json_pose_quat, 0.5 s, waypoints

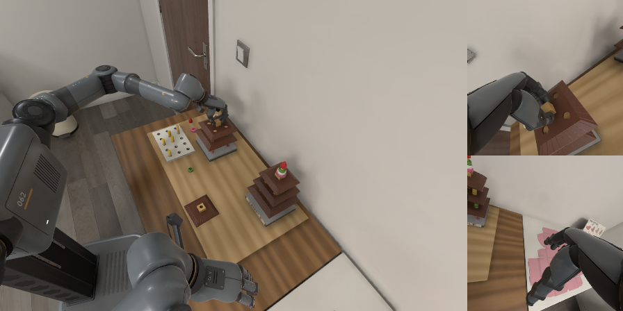R 561 -340 1095, 0 -1 -100, 96 -30 0, 96, tips 17 -13 122, 29 106 123, 6 107 125, -18 107 121. L 672 279 1005, 2 1 -100, -96 -29 -2, 18, tips 17 -29 123, 25 -64 124, 6 -64 124, -13 -42 57. Base. Camera 530 -440 1664, 19 61 -77, 97 -24 5
{"right": {"position": [0.561, -0.340, 1.095], "rotation": [0.004, 0.805, 0.593, -0.002], "gripper": 0.096, "thumb": [0.017, -0.013, 0.122], "index": [0.029, 0.106, 0.123], "middle": [0.006, 0.107, 0.125], "ring": [-0.018, 0.107, 0.121]}, "left": {"position": [0.672, 0.279, 1.005], "rotation": [0.007, -0.804, 0.595, -0.005], "gripper": 0.018, "thumb": [0.017, -0.029, 0.123], "index": [0.025, -0.064, 0.124], "middle": [0.006, -0.064, 0.124], "ring": [-0.013, -0.042, 0.057]}, "base": [0.000, 0.000, 0.000]}

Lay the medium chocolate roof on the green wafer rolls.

{"left": {"position": [0.673, 0.311, 0.993], "gripper": 0.004, "thumb": [0.017, -0.036, 0.122], "index": [0.025, -0.060, 0.123], "middle": [0.006, -0.061, 0.123], "ring": [-0.013, -0.041, 0.058]}}
